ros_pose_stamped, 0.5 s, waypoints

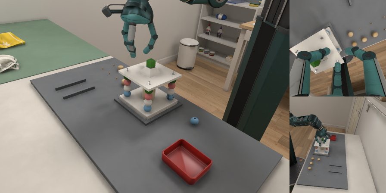R 451 195 183, 0 -1 -100, -26 -96 1, 45, tips 0 -31 152, 27 15 152, -27 16 152. Base. Camera 425 835 429, -1 -83 -56, -100 -2 5
pose: {position: {x: 0.4507, y: 0.1952, z: 0.1834}, orientation: {x: 0.991, y: -0.133, z: 0.000, w: 0.003}}
gripper: {position: 0.0453}
thumb: {thumb_x: 0.0000, thumb_y: -0.0311, thumb_z: 0.1518}
index: {index_x: 0.0267, index_y: 0.0154, index_z: 0.1524}
middle: {middle_x: -0.0269, middle_y: 0.0155, middle_z: 0.1520}
base: {forward: 0.0000, left: 0.0000, turn_left: 0.000}

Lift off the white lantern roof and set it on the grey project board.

pose: {position: {x: 0.4013, y: 0.2565, z: 0.1855}, orientation: {x: 0.988, y: -0.155, z: -0.001, w: 0.000}}
gripper: {position: 0.0445}
thumb: {thumb_x: 0.0000, thumb_y: -0.0312, thumb_z: 0.1517}
index: {index_x: 0.0257, index_y: 0.0144, index_z: 0.1524}
middle: {middle_x: -0.0259, middle_y: 0.0155, middle_z: 0.1520}
base: {forward: 0.0001, left: 0.0000, turn_left: 0.000}
